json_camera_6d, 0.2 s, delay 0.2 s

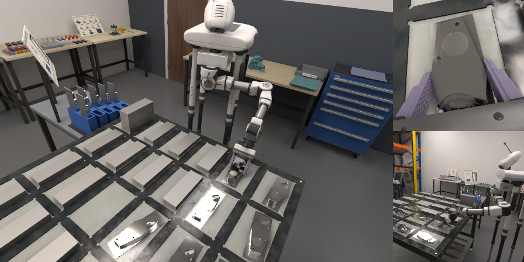R 213 197 1129, -40 91 -10, -87 -33 37, 68. Base. Camera 820, 6 -81 -58
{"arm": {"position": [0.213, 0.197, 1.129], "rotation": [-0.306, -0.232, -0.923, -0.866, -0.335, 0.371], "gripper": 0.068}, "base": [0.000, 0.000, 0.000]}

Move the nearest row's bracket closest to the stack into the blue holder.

{"arm": {"position": [0.216, 0.165, 1.106], "rotation": [-0.304, -0.233, -0.924, -0.866, -0.335, 0.370], "gripper": 0.058}, "base": [0.000, 0.000, 0.000]}
